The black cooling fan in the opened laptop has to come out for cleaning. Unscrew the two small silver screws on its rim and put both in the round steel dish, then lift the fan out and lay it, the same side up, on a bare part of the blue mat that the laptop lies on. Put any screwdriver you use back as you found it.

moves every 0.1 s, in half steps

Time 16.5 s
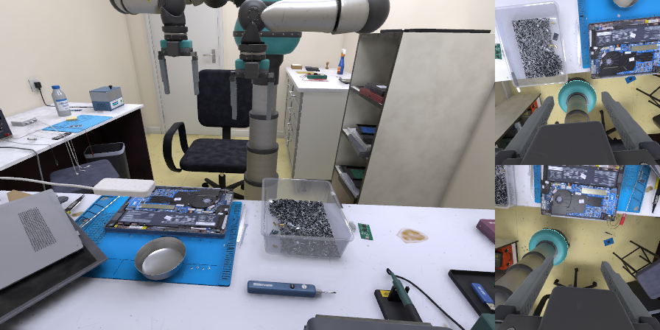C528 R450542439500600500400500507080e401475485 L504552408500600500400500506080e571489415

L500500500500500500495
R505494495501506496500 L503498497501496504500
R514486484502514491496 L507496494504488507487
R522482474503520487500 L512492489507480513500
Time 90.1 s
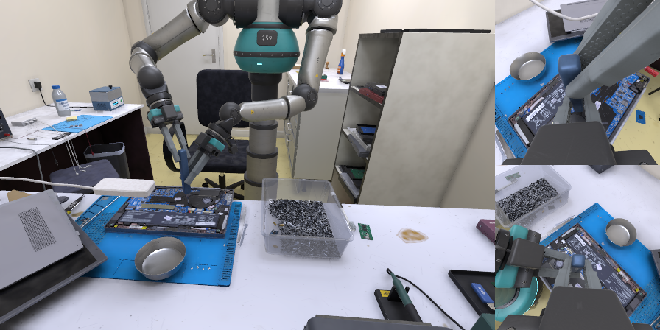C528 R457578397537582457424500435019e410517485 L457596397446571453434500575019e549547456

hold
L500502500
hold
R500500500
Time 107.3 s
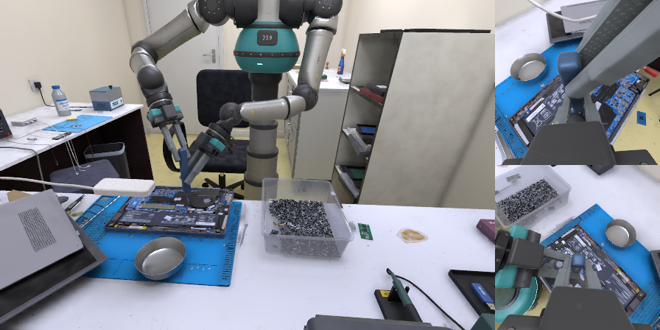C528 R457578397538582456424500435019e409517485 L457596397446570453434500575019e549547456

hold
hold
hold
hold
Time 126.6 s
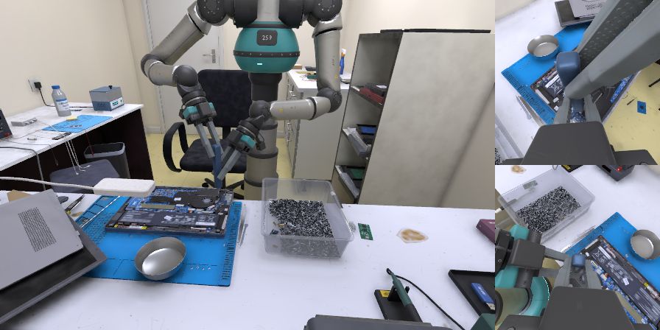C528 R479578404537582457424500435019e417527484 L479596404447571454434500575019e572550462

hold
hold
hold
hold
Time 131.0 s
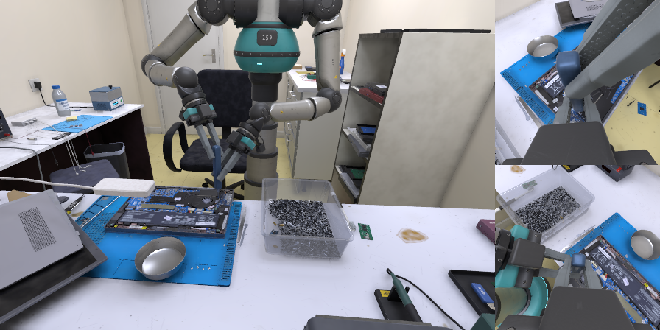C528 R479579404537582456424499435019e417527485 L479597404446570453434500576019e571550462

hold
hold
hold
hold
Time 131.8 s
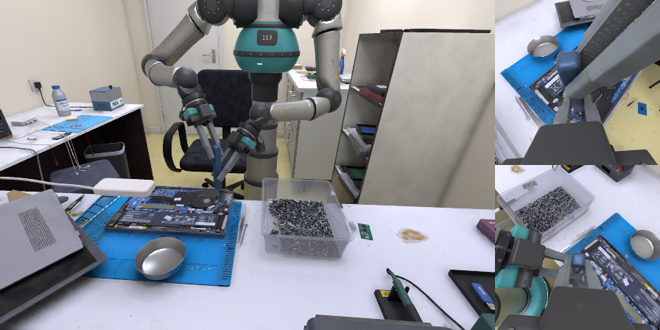C528 R479579404538581456424499435019e417527485 L479597404446570453434500575019e571550462

hold
hold
hold
hold
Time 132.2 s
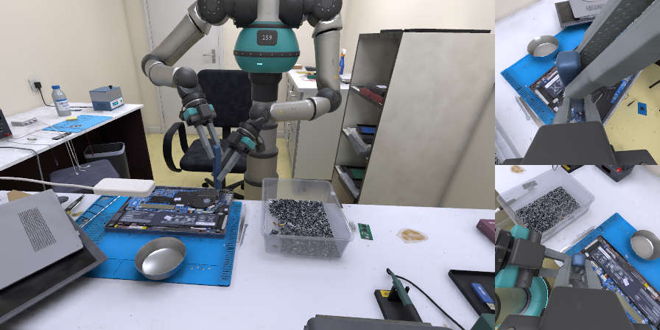C528 R479579404538581456424499435019e417527485 L479597404446570453434500575019e571550462

hold
hold
hold
hold
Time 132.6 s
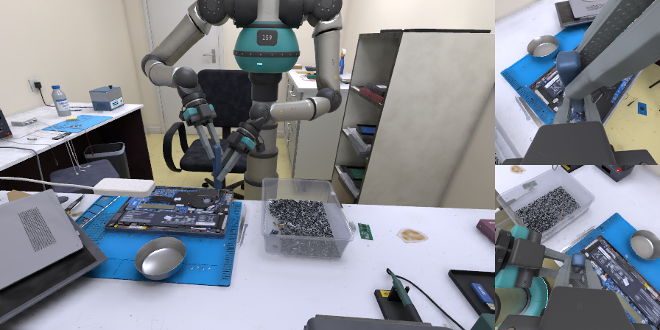C528 R479579404538581456424499435019e417527485 L479597404446570453434500575019e571550462

hold
hold
hold
hold
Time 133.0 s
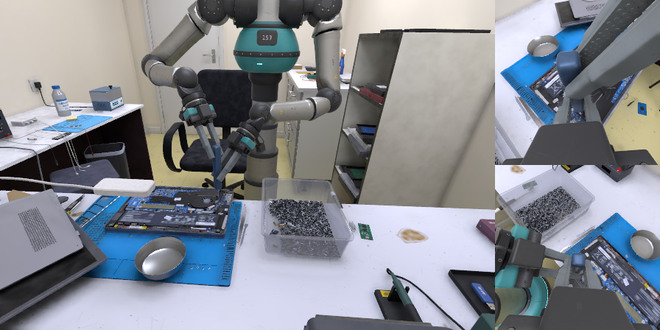C528 R479579404538581456424499435019e417527485 L479597404446570453434500575019e571550462

hold
hold
hold
hold
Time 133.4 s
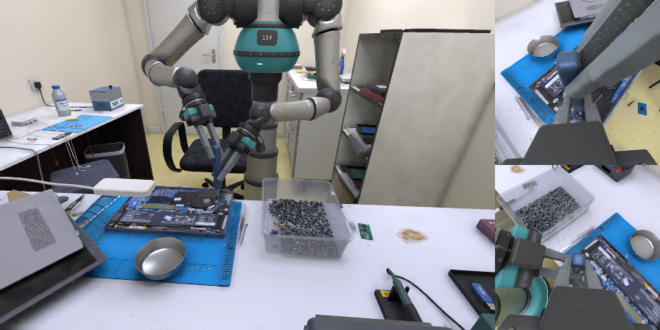C528 R479579404538581456424499435019e417527485 L479597404446570453434500575019e571550462

hold
hold
R499504502 L503506503
R499500502 L503500503
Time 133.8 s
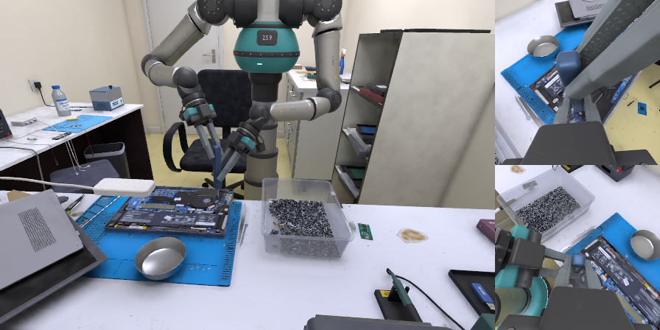C528 R479579404538582456424499435019e417527485 L479597404446570453434500575019e571550462

R499494502 L503496503
R499490502 L503492503
L502492500
hold
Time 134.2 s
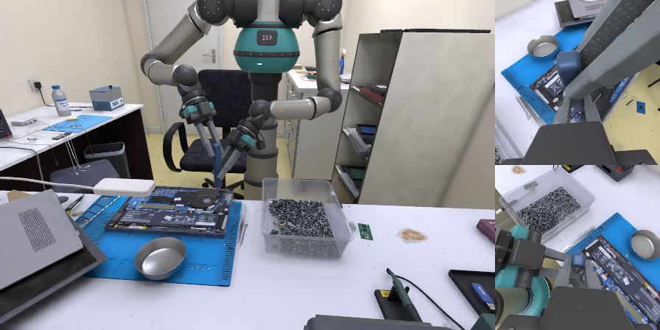C528 R479577404538582457424500435019e416527484 L479596404446571454434500576019e572550462

hold
hold
hold
hold
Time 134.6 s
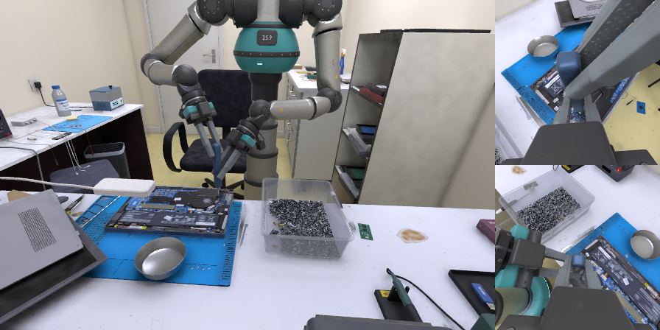C528 R479577404538582457424500435019e416527484 L479596404446571454434500576019e572550462

hold
hold
hold
hold
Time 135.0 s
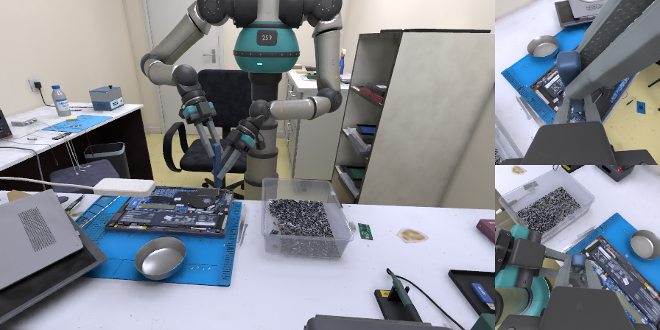C528 R479577404538582457424500435019e416527484 L479596404446571454434500576019e572550462

hold
hold
hold
hold
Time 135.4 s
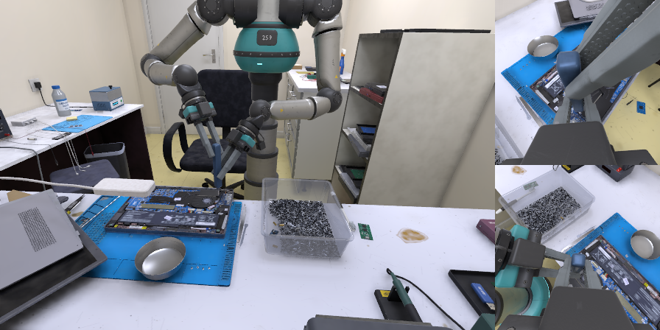C528 R479577404538582457424500435019e416527484 L479596404446571454434500576019e572550462

hold
hold
hold
hold
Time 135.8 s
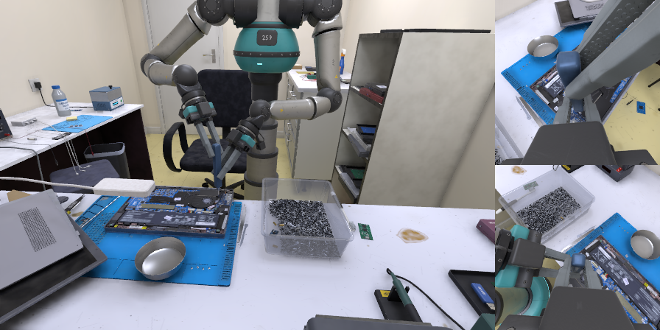C528 R479577404538582457424500435019e416527484 L479596404446571454434500576019e572550462

hold
hold
hold
hold
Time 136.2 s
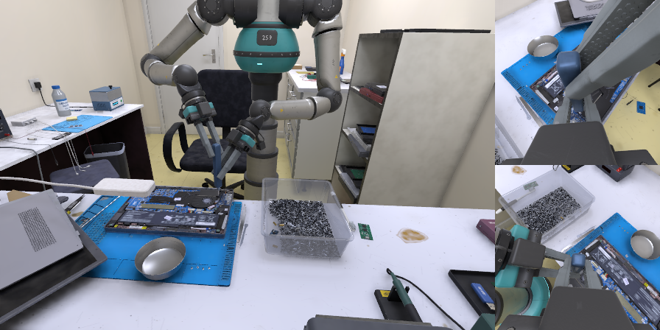C528 R479577404538582457424500435019e416527484 L479596404446571454434500576019e572550462

hold
hold
hold
hold
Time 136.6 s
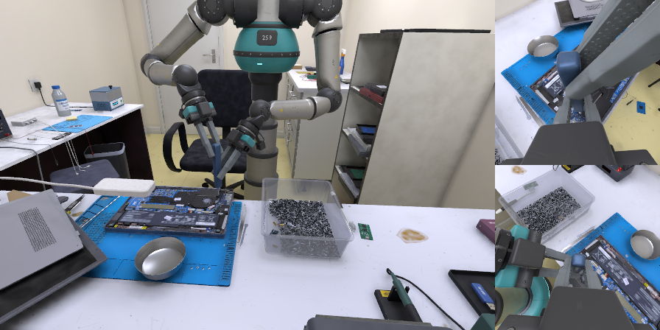C528 R479577404538582457424500435019e416527484 L479596404446571454434500576019e572550462

hold
hold
hold
hold
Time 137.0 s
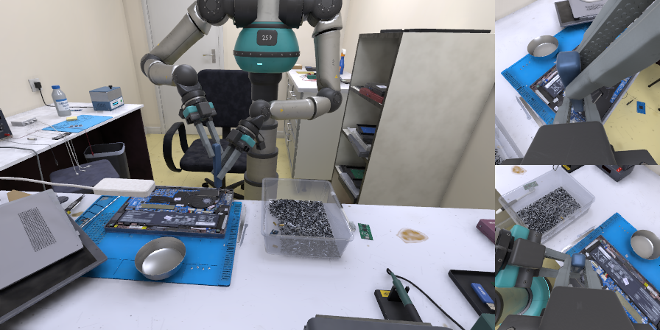C528 R479577404538582457424500435019e416527484 L479596404446571454434500576019e572550462

hold
hold
hold
hold
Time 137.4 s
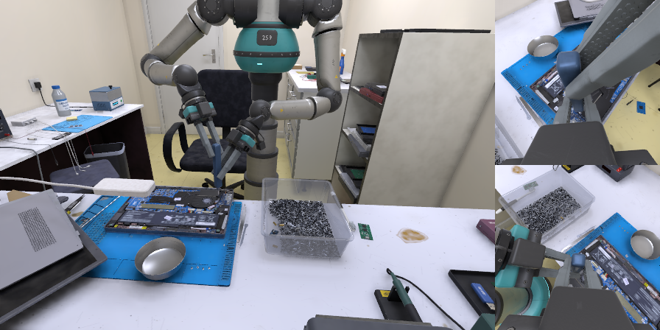C528 R479577404538582457424500435019e416527484 L479596404446571454434500576019e572550462

hold
hold
hold
hold
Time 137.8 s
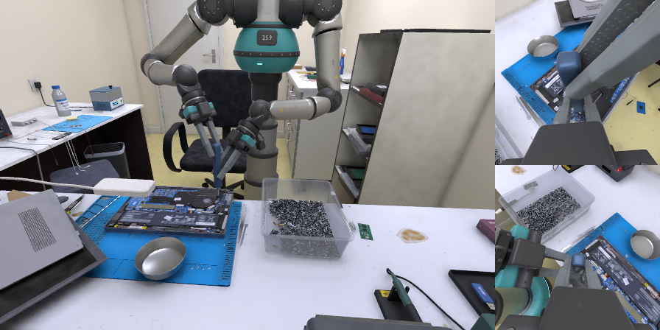C528 R479577404538582457424500435019e416527484 L479596404446571454434500576019e572550462

hold
L502502500
R500502502 L502504501
R500504502
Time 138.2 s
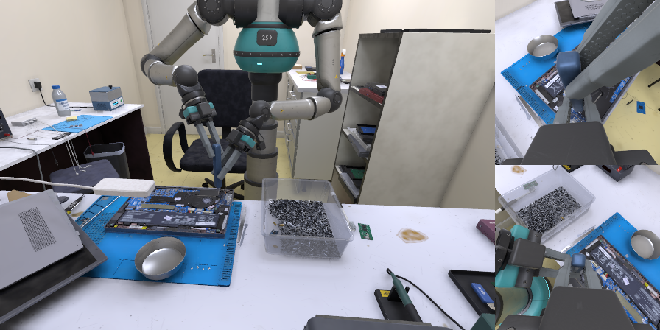C528 R479578404538582457424500435019e416527485 L479596404446571454434500576019e572550462

L502504501
R498502500
hold
hold
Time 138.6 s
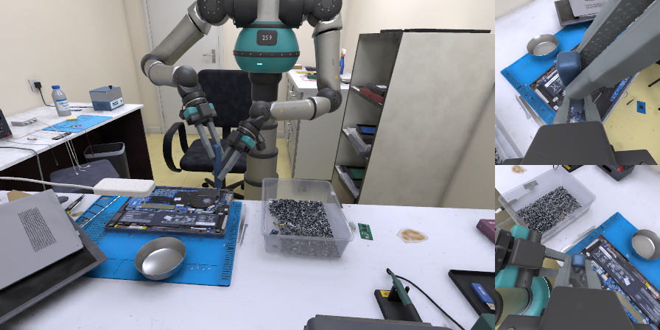C528 R479578404538582457424500435019e417527485 L479597404447571454434500575019e572550462

L500500500
hold
hold
hold
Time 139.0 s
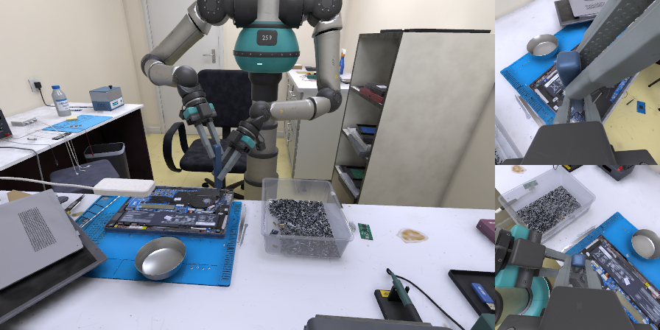C528 R479578404538582457424500435019e417527485 L479597404446571454434500576019e572550462

hold
hold
hold
hold
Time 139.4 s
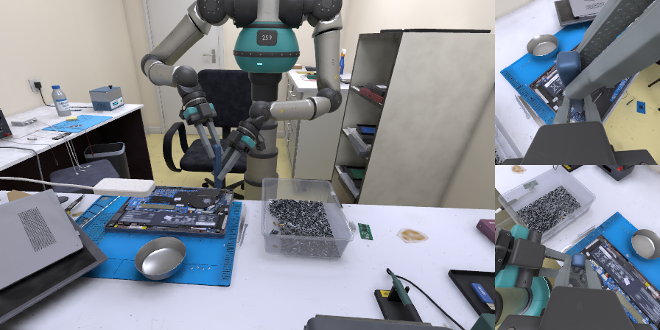C528 R479578404538582457424500435019e416527485 L479597404446571454434500576019e572550462

hold
hold
hold
hold
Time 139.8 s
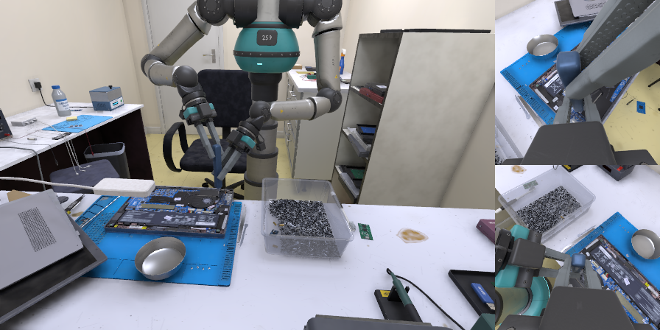C528 R479578404538582457424500435019e416527485 L479597404446571454434500576019e572550462

hold
hold
hold
hold
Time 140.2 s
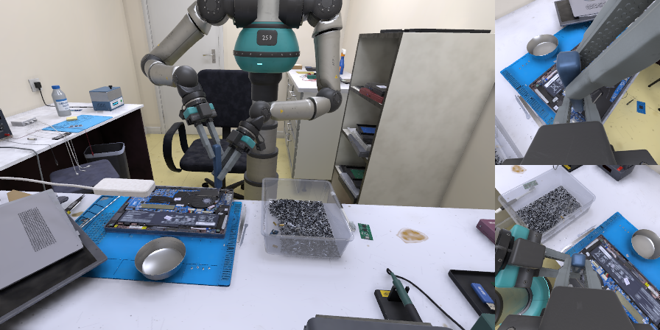C528 R479578404538582457424500435019e416527485 L479597404446571454434500576019e572550462

hold
hold
hold
hold
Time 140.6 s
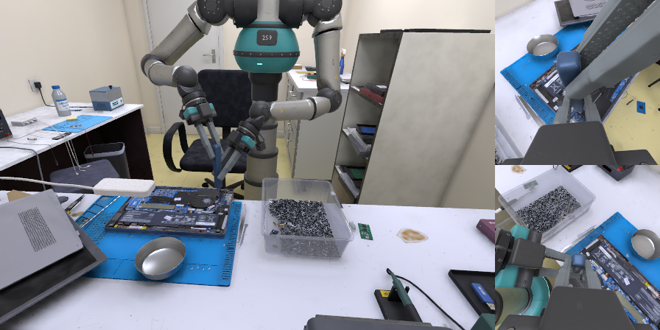C528 R479578404538582457424500435019e416527485 L479597404446571454434500576019e572550462

hold
hold
hold
hold
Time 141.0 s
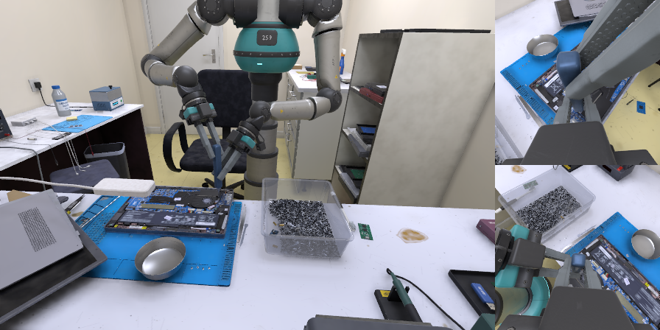C528 R479578404538582457424500435019e416527485 L479597404446571454434500576019e572550462

hold
hold
R498502500 L502502500
L502504500
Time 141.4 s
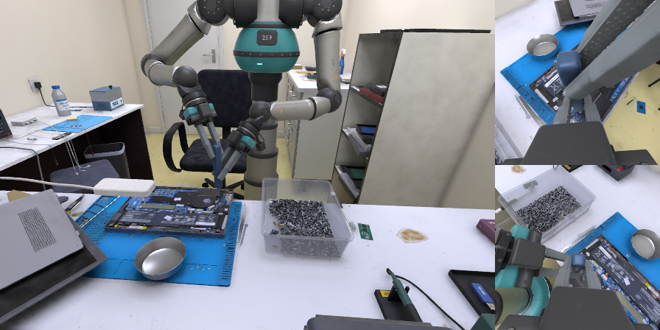C528 R479579404538582457424500435019e417527485 L479597404447571454434500576019e572550462

R498502500
hold
hold
hold
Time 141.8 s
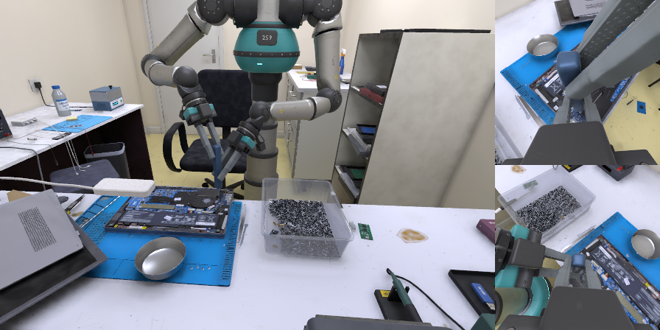C528 R479579404538582457424500435019e417527485 L479597404446571454434500576019e572550462

hold
hold
hold
hold
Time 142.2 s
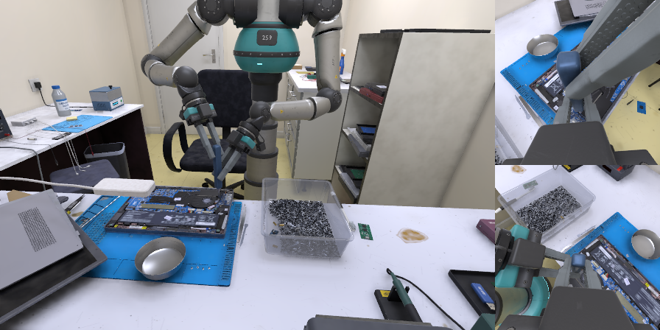C528 R479579404538582457424500435019e417527485 L479597404446571454434500576019e572550462

hold
hold
hold
hold
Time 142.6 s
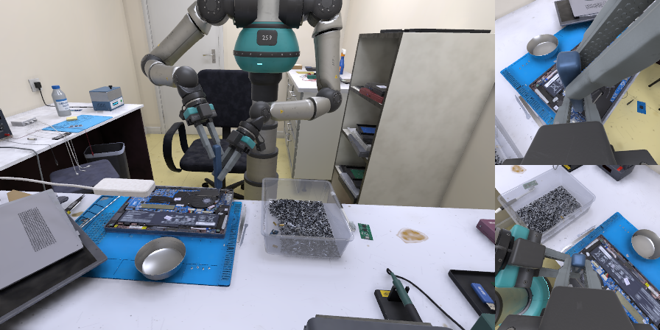C528 R479579404538582457424500435019e417527485 L479597404446571454434500576019e572550462

hold
hold
hold
hold
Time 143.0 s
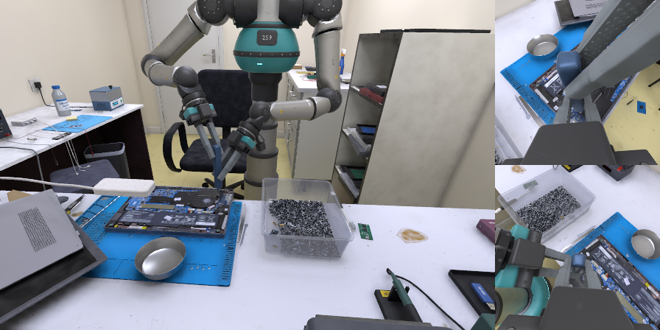C528 R479579404538582457424500435019e417527485 L479597404446571454434500576019e572550462

hold
hold
hold
hold
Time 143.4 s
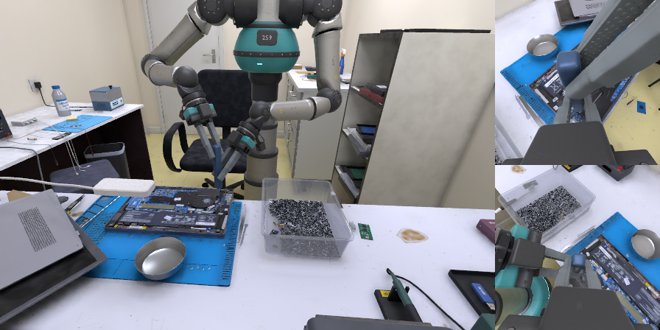C528 R479579404538582457424500435019e417527485 L479597404446571454434500576019e572550462

hold
hold
hold
hold
